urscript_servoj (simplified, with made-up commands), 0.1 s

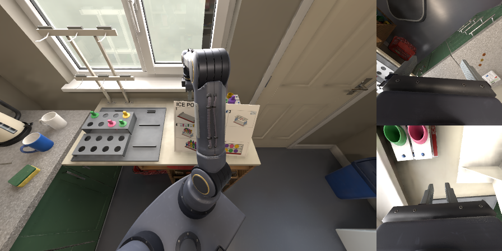R joints 3 26 -38 76 -1 71 -81, 449 -486 189, 0 0 -100, -71 70 0, 28. L joints 28 1 2 81 -18 89 -27, 344 464 321, 0 0 -100, 0 100 0, 110. Torso joints 582. Base. Head -45 53. Camera 25 -53 688, 43 -43 -80, -70 -71 0
right: servoj([0.0479, 0.4572, -0.6617, 1.3264, -0.0110, 1.2323, -1.4170])
right: rq_move(190)
left: servoj([0.4905, 0.0173, 0.0314, 1.4100, -0.3135, 1.5553, -0.4794])
left: rq_move(0)
set_torso([0.582])
set_base([0.000, 0.000, 0.0000])
set_head([-0.7802, 0.9181])

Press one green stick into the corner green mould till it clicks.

right: servoj([-0.0372, 0.5014, -0.6462, 1.3115, -0.0100, 1.2386, -1.3099])
left: servoj([0.4909, 0.0171, 0.0310, 1.4110, -0.3128, 1.5544, -0.4799])
set_head([-0.7784, 0.9179])
